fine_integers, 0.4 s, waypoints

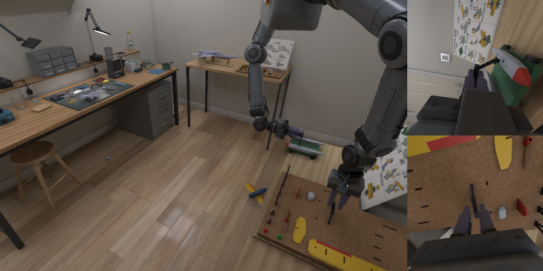R 171 -473 908, 0 0 -100, -90 44 0, 22. L 169 -40 919, 91 -41 1, 1 -1 -100, 9. Base. Camera -253 -1047 1534, -6 84 -55, 100 8 1
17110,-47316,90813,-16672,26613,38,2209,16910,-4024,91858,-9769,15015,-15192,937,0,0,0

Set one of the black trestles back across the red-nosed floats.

17165,-47361,90834,-16807,26530,35,2209,16710,-4040,91458,-9759,15035,-15204,0,-36,-13,1
